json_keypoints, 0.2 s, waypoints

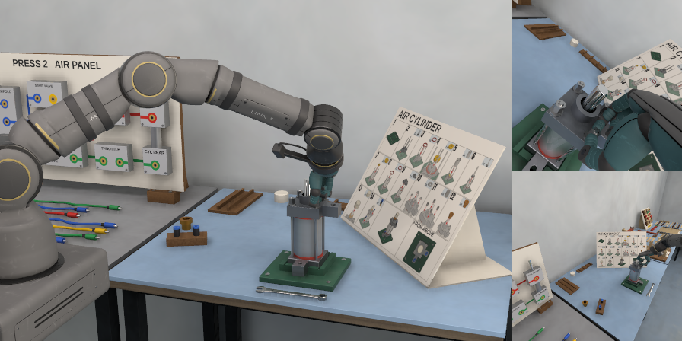R 476 -384 946, 0 17 -99, 100 -2 0, 0, tips 17 29 90, 15 47 92, 5 37 59. Base. Camera -849 -769 1414, 90 35 -27, 35 -94 -2
{"arm": {"points": [475.9, -404.5, 1064.6, 465.9, -383.8, 946.3, 486.4, -384.2, 946.3], "thumb": [16.6, 29.0, 89.8], "index": [15.5, 47.1, 91.5], "middle": [5.4, 36.9, 58.7]}, "base": [0.0, 0.0, 0.000]}

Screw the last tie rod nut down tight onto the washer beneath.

{"arm": {"points": [466.5, -403.1, 1067.7, 467.4, -380.1, 949.4, 485.4, -390.1, 949.4], "thumb": [18.9, 53.1, 72.6], "index": [21.6, 24.0, 72.0], "middle": [5.4, 36.9, 55.9]}, "base": [0.1, 0.2, 0.000]}
